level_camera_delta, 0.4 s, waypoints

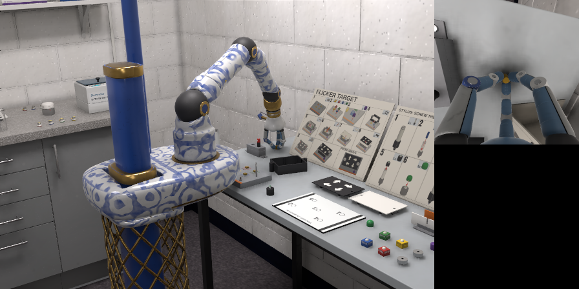R 224 689 2186, 9 97 22, 99 -12 12, 10, tips 0 -14 146, 11 6 146, -11 6 146. Base. Camera 712, -2 29 96, 100 5 0

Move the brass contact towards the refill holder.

R500506500500500501490t500506497i493496497m507495496 B500500500
